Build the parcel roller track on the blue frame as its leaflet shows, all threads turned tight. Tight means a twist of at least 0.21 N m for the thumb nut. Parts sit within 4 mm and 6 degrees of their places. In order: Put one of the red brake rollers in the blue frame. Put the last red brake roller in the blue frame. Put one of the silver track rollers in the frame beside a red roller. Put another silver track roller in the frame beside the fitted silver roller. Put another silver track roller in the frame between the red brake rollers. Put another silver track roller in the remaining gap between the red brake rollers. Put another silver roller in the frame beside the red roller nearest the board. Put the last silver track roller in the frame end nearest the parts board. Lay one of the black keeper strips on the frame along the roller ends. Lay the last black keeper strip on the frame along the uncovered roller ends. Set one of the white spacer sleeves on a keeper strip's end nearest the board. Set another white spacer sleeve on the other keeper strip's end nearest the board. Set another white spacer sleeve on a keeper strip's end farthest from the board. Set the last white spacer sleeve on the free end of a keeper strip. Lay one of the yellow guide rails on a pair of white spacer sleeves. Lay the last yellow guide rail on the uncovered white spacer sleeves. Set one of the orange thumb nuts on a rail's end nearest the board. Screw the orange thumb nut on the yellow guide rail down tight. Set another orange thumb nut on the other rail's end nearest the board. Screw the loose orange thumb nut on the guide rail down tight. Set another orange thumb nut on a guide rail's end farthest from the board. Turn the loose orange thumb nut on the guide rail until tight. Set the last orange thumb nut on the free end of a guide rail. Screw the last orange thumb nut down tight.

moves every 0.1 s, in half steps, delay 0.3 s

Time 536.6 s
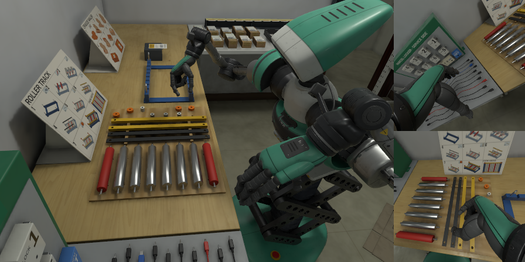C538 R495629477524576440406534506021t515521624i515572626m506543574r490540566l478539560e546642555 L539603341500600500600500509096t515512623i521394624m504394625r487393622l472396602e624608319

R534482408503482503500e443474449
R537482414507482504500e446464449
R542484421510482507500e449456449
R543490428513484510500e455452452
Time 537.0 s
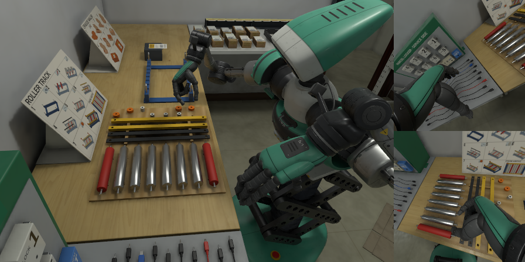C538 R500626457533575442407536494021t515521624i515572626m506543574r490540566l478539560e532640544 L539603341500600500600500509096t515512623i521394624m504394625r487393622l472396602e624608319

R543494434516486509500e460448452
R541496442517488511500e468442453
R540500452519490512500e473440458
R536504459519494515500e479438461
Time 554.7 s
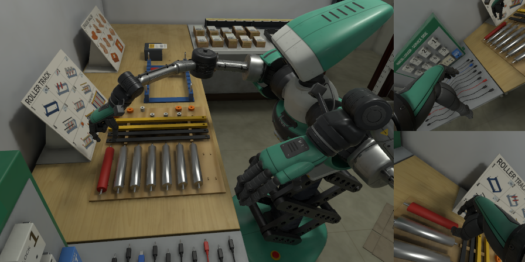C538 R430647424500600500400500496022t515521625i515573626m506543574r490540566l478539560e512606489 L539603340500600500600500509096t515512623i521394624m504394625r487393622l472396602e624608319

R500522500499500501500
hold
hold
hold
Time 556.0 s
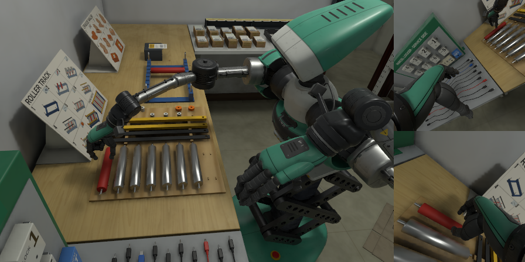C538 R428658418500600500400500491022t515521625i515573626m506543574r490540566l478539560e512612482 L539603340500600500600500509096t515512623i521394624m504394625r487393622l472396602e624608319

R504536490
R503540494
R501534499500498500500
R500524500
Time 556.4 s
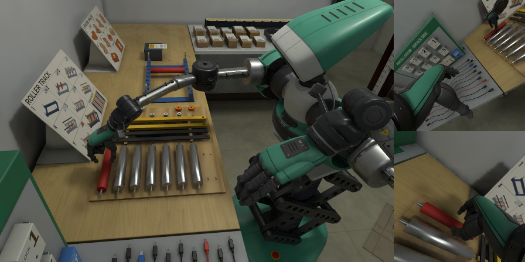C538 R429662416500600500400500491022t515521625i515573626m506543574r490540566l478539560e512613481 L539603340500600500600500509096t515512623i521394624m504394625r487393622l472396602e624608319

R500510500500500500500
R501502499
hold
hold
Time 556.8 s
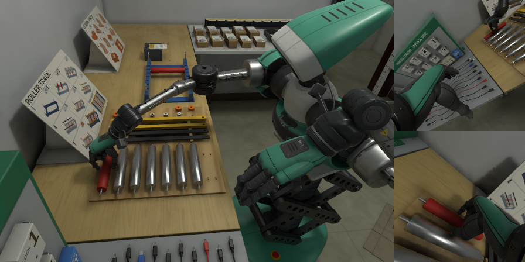C538 R428668416500600500400500490022t515521625i515573626m506543574r490540566l478539560e513617481 L539603341500600500600500509096t515512623i521394624m504394625r487393622l472396602e624608319

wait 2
Rt500506500i500492500
hold
Ri500492499
Rt500504499i500493498
Rt501513497i502485496m500500498r500500498l501501498
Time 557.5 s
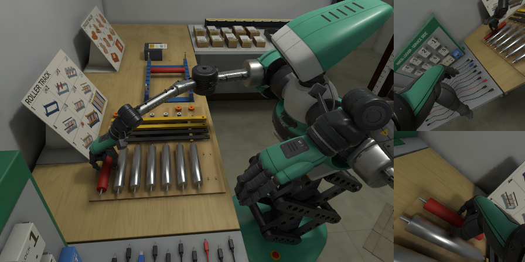C538 R429668416500600500400500491020t515522625i515572626m506543574r490540566l478539560e513617480 L539603340500600500600500509096t515512623i521394624m504394625r487393622l472396602e624608319

Rt501521494i503478493m500500497r500500497
R501488501t502524492i504476491m500500497l501500497
R500470500t502525492i504476491m500500497r500500497l501500497
R500448500m500500497r500500497
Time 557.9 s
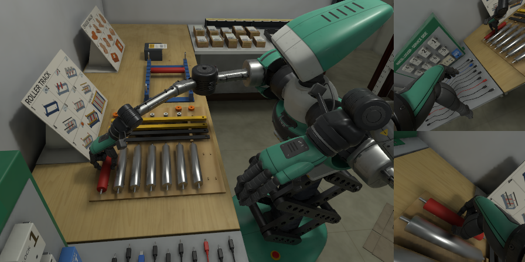C538 R428668416500600500400500491015t515525625i515567626m506543574r490540566l479539560e513617480 L539603340500600500600500509096t515512623i521394624m504394625r487393622l472396602e624608319

R501430501m500500497r500500497l500500498
R503416511500502500500m500500497r500500497l500500498e500456511
R506406525500508500500
R513412551500516500500m500500497r500501497l500501498
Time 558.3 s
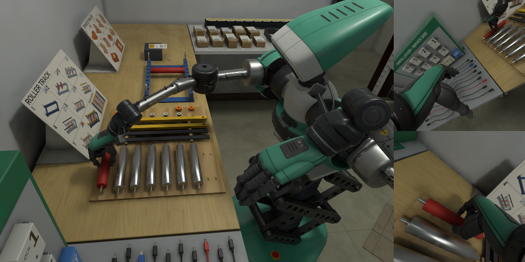C538 R428663416500600500400500491014t515526624i517566626m507543570r490540562l479539556e513615480 L539603340500600500600500509096t515512623i521394624m504394625r487393622l472396602e624608319

R521434577501522499500
R525460598501528499500t504524492m500500497l500501498
R528482607500530500500e501484600
R531496609500532500500m500501498r499501499l500501498e508488599
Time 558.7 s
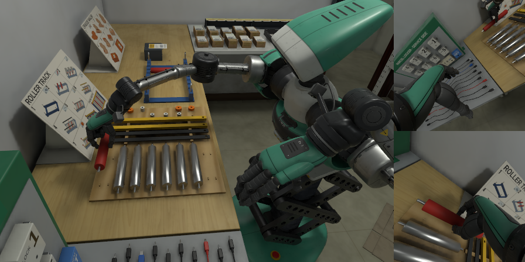C538 R430645421499600500400499497014t515526624i517566626m507543567r490540559l479540554e512606486 L539603340500600500600500509096t515512623i521394624m504394625r487393622l472396602e624608319

R531498609500532497500e514494590
R530500611500532497500e516496582
R530498611501532499500m500501499r500501499
R530498611501532499500
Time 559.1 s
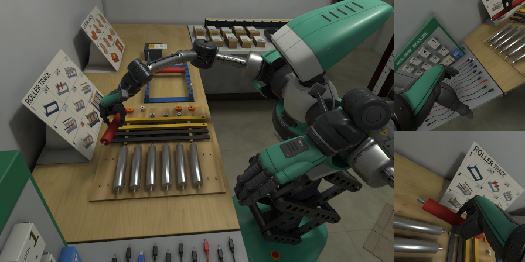C538 R436640443499600500402499519014t516526624i517566626m507544564r490541557l478541552e512602508 L539603341500600500600500509096t515512623i521394624m504394625r487393622l472396602e625608319

R530498611501534499500
R531498609501534499500
R530498608501532499500e536502564
R529500610501532499500e539502561
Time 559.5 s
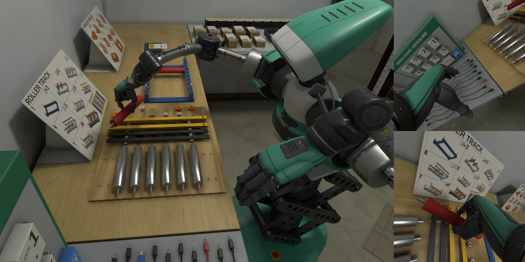C538 R443640467499600500409499541015t516526624i517566626m507545562r490542556l478541551e517602525 L539603340500600500600500509096t515512623i521394624m504394625r487393622l472396602e624608319

R530500611501532499500e538504556
R530500611501532499500
R529496610501532499500
R531498609501532499500
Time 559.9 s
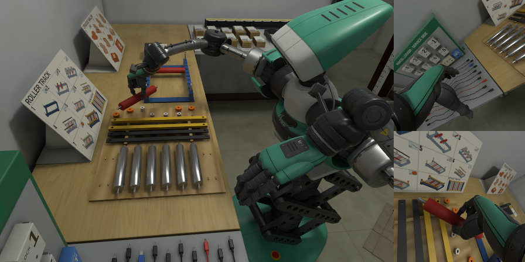C538 R449640490499600500422500562015t516526624i517566626m507545562r490542556l478541551e525603540 L539603340500600500600500509096t515512623i521394624m504394625r487393622l472396602e625608319

R530498608500532500500
R530498608500532500500
R531498609501532499500
R530498608501532499500
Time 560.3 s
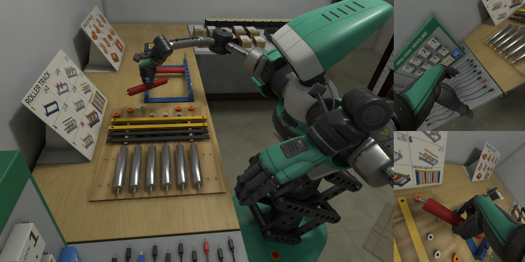C538 R456640514500600500439500579015t516526624i517566626m507545562r490542556l478541551e534606551 L539603341500600500600500509096t515512623i521394624m504394625r487393622l472396602e625608319

R530498608501532499500
R530504608501532499500
R531512607500532500500
R527528597501530501500
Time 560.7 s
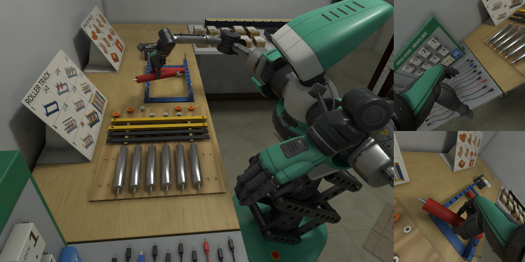C538 R462640537500600500459500591015t516526624i517566626m507545562r490542556l478541551e544609559 L539603341500600500600500509096t515512623i521394624m504394625r487393622l472396602e625608319

R522544581501524501500
R517554558501516499500
R511556535501510499500t504524493i502476492r500501500
R506550517500506500500
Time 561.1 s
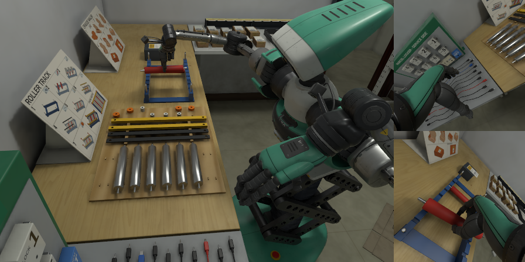C538 R468643560500600499482501598015t516526624i517566626m507545562r490542556l478541551e552612564 L539603341500600500600500509096t515512623i521394624m504394625r487393622l472396602e625608319

R503538506
R501522501
hold
hold
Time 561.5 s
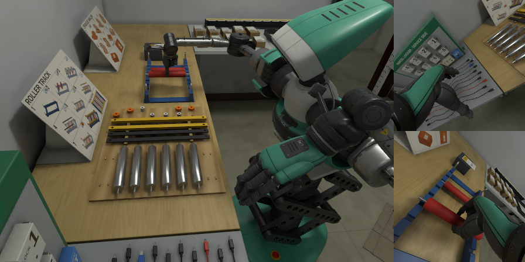C538 R471656569500600500491500600015t517526625i516566626m507545562r490543556l478541551e556614566 L539603341500600500600500509096t515512623i521394624m504394625r487393622l472396602e625608319

hold
hold
hold
Rt501524492i503476491
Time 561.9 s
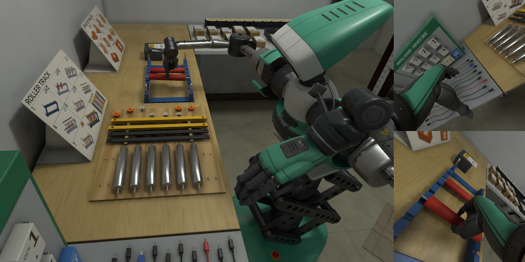C538 R471659569500600500491500600015t518526625i516566626m507545562r490543556l478541551e556614566 L539603341500600500600500509096t515512623i521394624m504394625r487393622l472396602e625608319

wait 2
R503504500500496500500
R504512501500492500500
R506516503500492500500t500524492
R503518503500494500500
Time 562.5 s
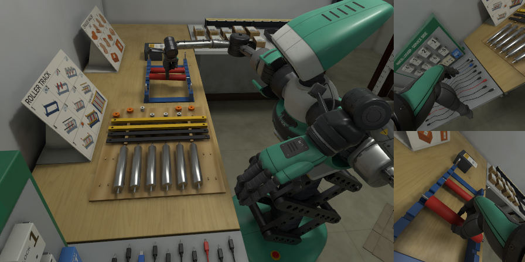C538 R471659569500600500491500600015t518526625i515566626m507545562r490543556l478541551e556614566 L539603341500600500600500509096t515512623i521394624m504394625r487393622l472396602e625608319

R501520501500496500500
R501518499
R501508499
Rt500523492
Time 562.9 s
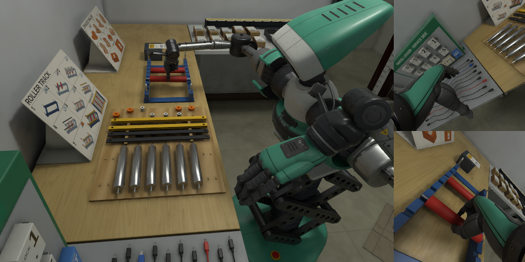C538 R471662570500600500485501599015t517526625i515566626m507545562r490543556l478541551e558615567 L539603341500600500600500509096t515512623i521394624m504394625r487393622l472396602e625608319

hold
hold
R500498500t500512497i502487497
Rt501500500i500500501
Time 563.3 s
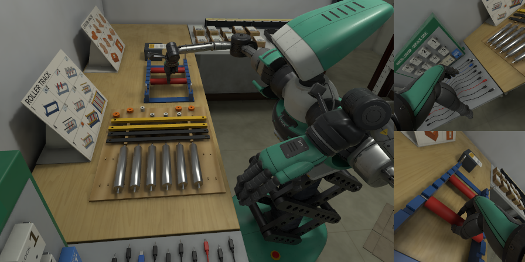C538 R472665569500600500485501599015t517526625i515566626m507545562r490543556l478541551e559615567 L539603341500600500600500509096t515512623i521394624m504394625r487393622l472396602e625608319

Rt500499500i500501500
Rt500498500i500501499
Rt500498500i500501499
Rt500498500i500502500
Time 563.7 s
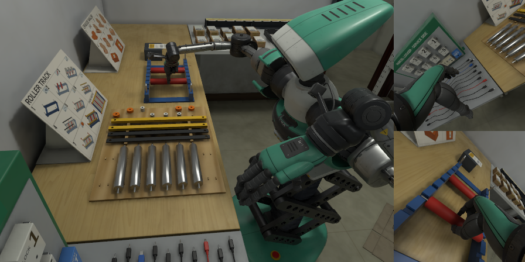C538 R471665570500600499485501599017t517525625i515568627m507545562r490543556l478541551e559615567 L539603341500600500600500509096t515512623i521394624m504394625r487393622l472396602e625608319

Rt499496500i500505500m500499504r500499502l500500502
Rt499498500i500504500m500498507r500498506l500499503
Rm500499508r500499505l501498506
Rt499500500m500499507r500499503l500499503
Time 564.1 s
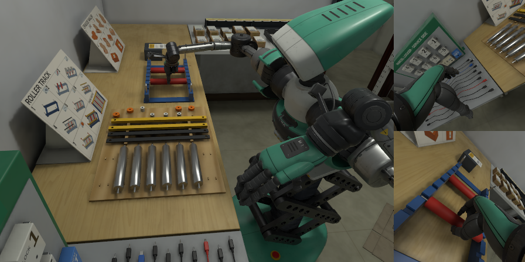C538 R471665569500600500485501599020t517523625i515570626m507545562r490543556l478541551e559615567 L539603341500600500600500509096t515512623i521394624m504394625r487393622l472396602e625608319

Rm500500505r500500502
Ri500499500m500500502r500500502l500500502
R500498500m500501502r500500502
R500496500r500500502
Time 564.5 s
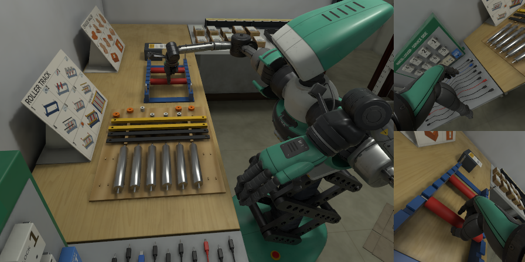C538 R471665569500600500485501599023t516521625i515573626m507543571r490541562l478540556e559615567 L539603341500600500600500509096t515512623i521394624m504394625r487393622l472396602e625608319

R500484500r500500502l500500502
R500468500
R500450500r500499501
R501434499r500499501l501500501
R505428483500494500500
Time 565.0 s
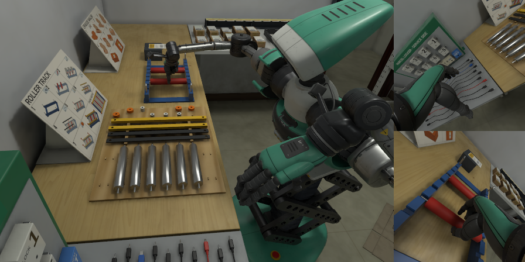C538 R471663569500600499485501599023t515521625i515572626m507544574r490541564l478540558e558615567 L539603341500600500600500509096t515512623i521394624m504394625r487393622l472396602e625608319

R510428457500486500500l501499501
R516446427500480500500
R521474405500474500500
R522492395500468500500
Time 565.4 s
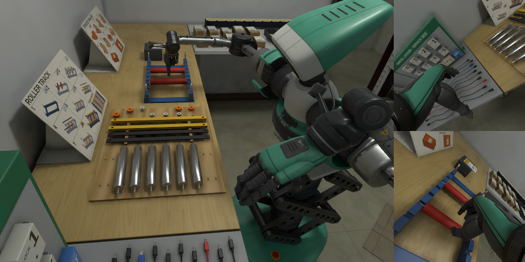C538 R472650568500600499483501599023t515521625i515572626m507544574r490540566l479540559e558614567 L539603341500600500600500509096t515512623i521394624m504394625r487393622l472396602e625608319

R521500390499466499500
R518502388499468499500
R514502386499468499500
R508502387499468499500
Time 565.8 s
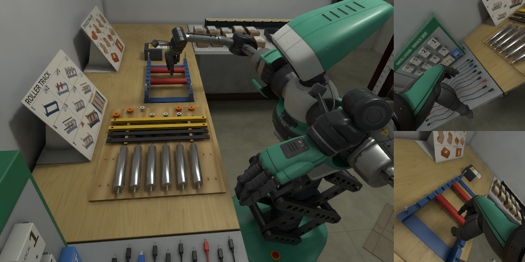C538 R476643549500600500465500594023t515521625i515572626m507544574r490540566l479539560e558613567 L539603340500600500600500509096t515512623i521394624m504394625r487393622l472396602e625608319

R502500387499468499500e451488479
R498500388499468499500e448482473
R498498388499468501500
R501500388499468501500
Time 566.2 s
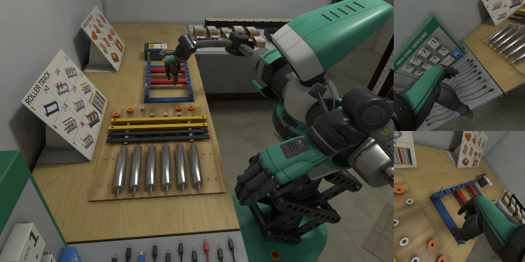C538 R479643525500600500443500582023t515521625i515572626m507544574r490540566l479539560e553612564 L539603341500600500600500509096t515512623i521394624m504394625r487393622l472396602e625608319

R505500387499470499500
R511500387499470499500
R517500389497470500500
R521500390497470500500
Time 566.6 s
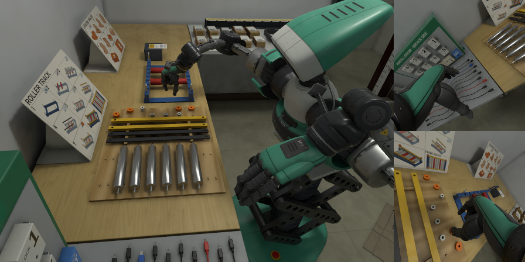C538 R479643501500600501425499566023t515521625i515572626m507544574r490540566l479539560e541609557 L539603340500600500600500509096t515512623i521394624m504394625r487393622l472396602e624608319

R525500392500470500500e452488441
R530498393500470500500e456482439
R535498393497470500500e461482439
R539500394497470500500
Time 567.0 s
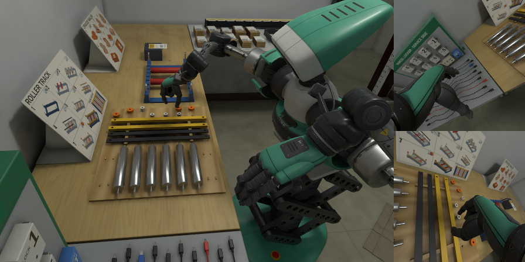C538 R482643477500600500412500548023t515521625i515572626m507544574r490540566l479539560e529607546 L539603341500600500600500509096t515512623i521394624m504394625r487393622l472396602e624608319

R542498397497468500500
R550502401499466499500
R554502402500466500500
R553510409500468500500e478496436
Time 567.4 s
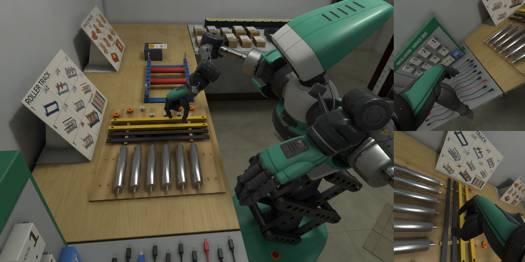C538 R489643454500600500404500527023t515521625i515572626m507544574r490540566l479539560e520604532 L539603340500600500600500509096t515512623i521394624m504394625r487393622l472396602e625608319

R547526421497472500500e486498442
R538540440497478500500
R524550463499486499500
R514550483499492499500
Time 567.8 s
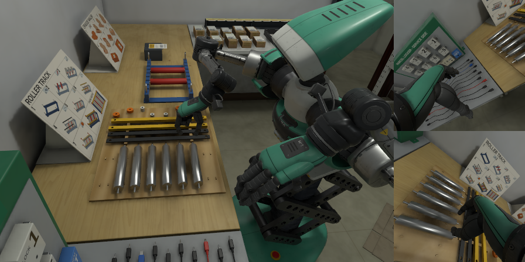C538 R500644433500600501400500503023t515521625i515572626m507544574r490540566l479539560e514603517 L539603340500600500600500509096t515512623i521394624m504394625r487393622l472396602e625608319

R505538494
R501522499
R500508500
hold
